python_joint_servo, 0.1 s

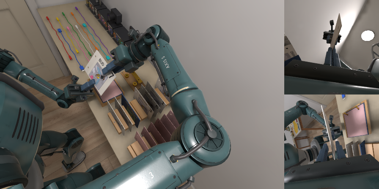R joints 91 16 -92 80 -46 82 -16, 386 51 251, -56 41 -72, 76 -9 -64, 26. L joints 8 41 -70 103 43 72 -140, 333 88 183, 56 -42 71, -76 7 65, 1. Torso joints 433. Base. Camera 209 -249 665, 43 31 -85, 74 -65 14
right.servo_j([1.580, 0.278, -1.606, 1.396, -0.796, 1.427, -0.275])
right.gripper.move(0.026)
left.servo_j([0.144, 0.711, -1.214, 1.794, 0.752, 1.256, -2.448])
left.gripper.move(0.001)
torso.move(0.433)
base.move(0.000, 0.000, 0.000)

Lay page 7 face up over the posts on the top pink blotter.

right.servo_j([1.584, 0.280, -1.604, 1.390, -0.793, 1.434, -0.277])
left.servo_j([0.142, 0.711, -1.214, 1.790, 0.749, 1.260, -2.447])
left.gripper.move(0.000)
